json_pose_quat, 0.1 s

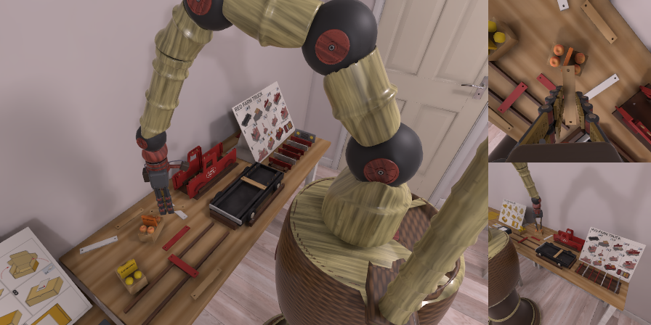R 604 -54 120, 0 1 -100, 52 -85 0, 21. Base. Camera 156 474 799, 25 -76 -60, -95 -32 1
{"arm": {"position": [0.604, -0.054, 0.120], "rotation": [0.002, -0.963, -0.271, -0.003], "gripper": 0.021}, "base": [0.000, 0.000, 0.000]}

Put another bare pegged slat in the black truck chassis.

{"arm": {"position": [0.570, -0.103, 0.118], "rotation": [0.000, -0.976, -0.216, 0.001], "gripper": 0.016}}
